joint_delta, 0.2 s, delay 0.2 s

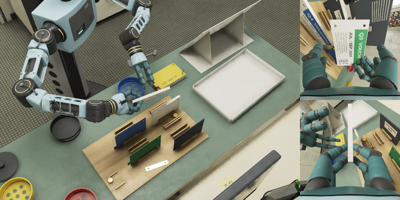R joints 84 75 -76 83 139 -67 56, 554 -309 241, 36 78 -51, 66 -60 -45, 4, tips 19 -9 130, 19 11 131, -19 11 130, -19 -10 130. L joints 78 0 -72 85 -147 58 35, 560 -211 248, 66 -59 -46, 21 -43 88, 112, tips 19 70 129, 19 -70 129, -19 -70 129, -19 70 129. Torso joints 631. Base. Camera 911 -970 1297, -24 53 -81, 91 41 0

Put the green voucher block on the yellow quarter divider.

R499500500500501500499496t500527483i500460469m500461469r500537471 L498447489389499441473500t500501500i500500500m500500500r500500500 B500500500
